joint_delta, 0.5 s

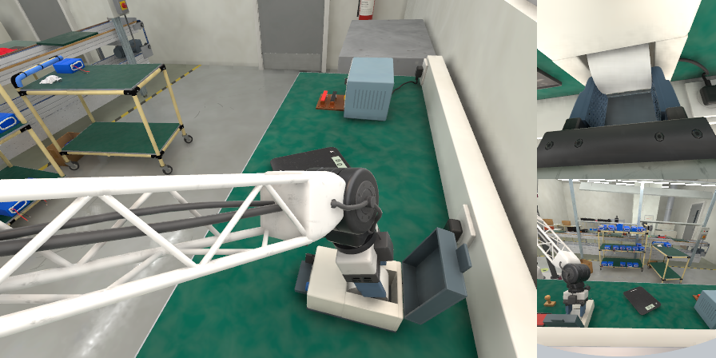R joints -56 -4 69 54 -27 50 71, 593 720 81, 42 0 -91, 1 100 0, 52. Camera 530 418 550, -27 71 -65, 95 30 -8

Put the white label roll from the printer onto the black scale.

R501492480502509522485490
